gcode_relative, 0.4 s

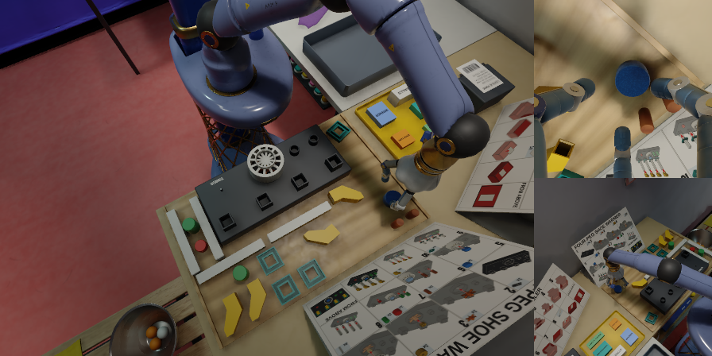R 605 204 87, -1 -1 -100, 99 15 -1, 60, tips 0 -38 147, 33 19 147, -33 18 147. Base. Camera 670 -166 726, -37 14 -92, 48 87 -6

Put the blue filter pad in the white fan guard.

G91 G1 X5.6 Y6.0 Z-16.1 A-0.2 B-0.1 C1.4 S60.3
